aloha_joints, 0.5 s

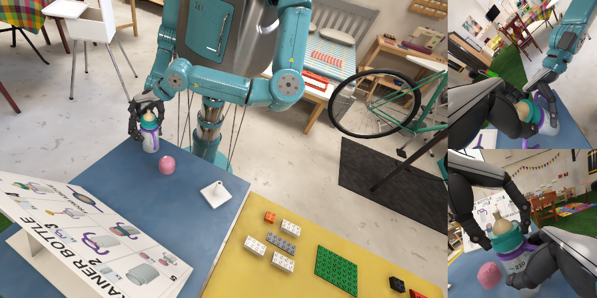R joints 7 6 -41 76 -8 -7 86, 427 65 69, 19 86 -48, 98 -20 4, 51, tips 15 11 125, 22 76 125, 5 77 125. L joints 44 34 -66 101 53 -54 -4, 422 65 138, 0 1 -100, -47 88 1, 50, tips 16 -14 124, 21 -78 125, 3 -79 125. Torso joints 440. Base. Camera 742 554 613, -62 -35 -71, -64 75 19
[0.774, 0.591, -1.156, 1.762, 0.924, -0.946, -0.070, 0.52, 0.016, -0.014, 0.124, 0.021, -0.078, 0.125, 0.003, -0.079, 0.125, 0.123, 0.098, -0.720, 1.323, -0.143, -0.117, 1.506, 0.53, 0.015, 0.011, 0.125, 0.022, 0.076, 0.125, 0.005, 0.077, 0.125, 0.440, 0.000, 0.000, 0.000]

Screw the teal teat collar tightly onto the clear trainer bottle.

[0.996, 0.388, -1.241, 1.246, 1.652, -1.302, -1.405, 0.37, 0.017, -0.050, 0.114, 0.020, -0.055, 0.120, 0.005, -0.065, 0.122, 0.121, 0.094, -0.715, 1.307, -0.153, -0.106, 1.499, 0.37, 0.011, 0.048, 0.116, 0.020, 0.053, 0.120, 0.005, 0.062, 0.121, 0.440, 0.000, 0.000, 0.000]
